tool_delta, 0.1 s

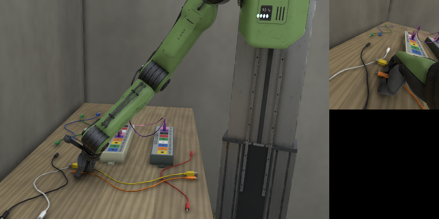R -279 547 1057, -38 93 1, 3 1 100, 13, tips 18 28 106, 17 67 108, 6 44 74, -10 40 66. Base. Camera 543, 1 27 96, 100 -4 0

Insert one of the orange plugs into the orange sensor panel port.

R499500502500500500494t500504500i501496500m500500500r500500499 B500500500
